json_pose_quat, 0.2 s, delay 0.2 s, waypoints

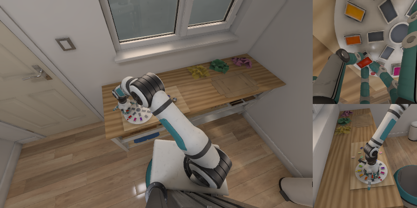R 450 482 56, 0 -1 -100, -93 -38 0, 19, tips 0 -18 146, 109 -35 133, 10 14 147, -10 15 147, -108 -35 133. Camera 11 197 886, 54 5 -84, 9 -100 0
{"arm": {"position": [0.450, 0.482, 0.056], "rotation": [0.002, 0.830, -0.557, 0.003], "gripper": 0.019, "thumb": [0.000, -0.018, 0.146], "index": [0.109, -0.035, 0.133], "middle": [0.010, 0.014, 0.147], "ring": [-0.010, 0.015, 0.147], "little": [-0.108, -0.035, 0.133]}}

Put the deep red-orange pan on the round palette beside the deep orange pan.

{"arm": {"position": [0.445, 0.487, 0.051], "rotation": [0.002, 0.832, -0.555, 0.002], "gripper": 0.015, "thumb": [0.000, -0.015, 0.146], "index": [0.109, -0.036, 0.133], "middle": [0.010, 0.012, 0.146], "ring": [-0.010, 0.014, 0.147]}}
